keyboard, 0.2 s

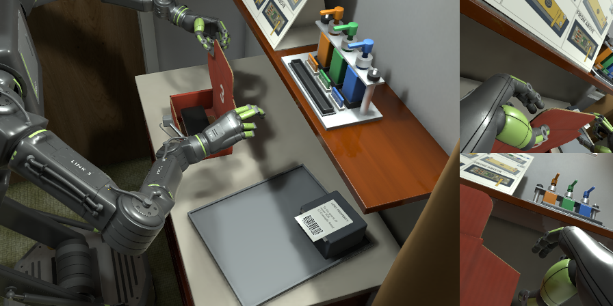R 62 798 864, 71 45 54, 52 -85 2, 60, tips 15 9 124, 23 85 125, 6 84 125, -10 40 66, -22 39 59. L -31 738 1118, 26 25 -93, -96 -1 -27, 24, tips 15 -27 124, 23 -66 125, 6 -66 125, -10 -40 66, -21 -39 60. Base. Camera 1781, 1 72 69, 100 -1 0

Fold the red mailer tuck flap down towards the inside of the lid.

R> d13 f1 w3 L> d1 f1 s1 x10 thumb 0 -5 1 index 0 4 0 middle 0 4 0
